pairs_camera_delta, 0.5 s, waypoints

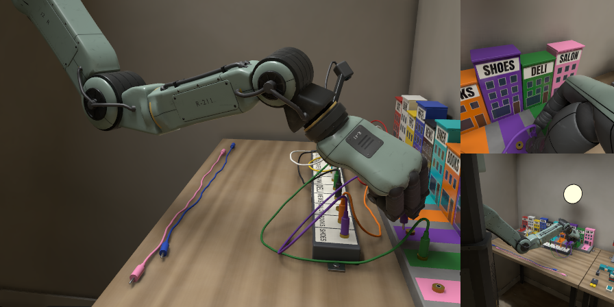R 254 78 632, 42 72 55, 58 26 -77, 0, tips 18 43 148, 21 68 151, 8 54 76, -13 52 67. Base. Camera 330, -1 -96 -28

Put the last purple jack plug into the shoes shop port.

position x=+19 y=-2 z=+15 rotation rx=-2.0 ry=-0.9 rz=+4.8 thumb thumb_x=+2 thumb_y=+8 thumb_z=-2 index index_x=+2 index_y=-9 index_z=-3 middle middle_x=+0 middle_y=+0 middle_z=+1 ring ring_x=+0 ring_y=+0 ring_z=+0 | base forward=+0 left=+0 turn_left=+0.0
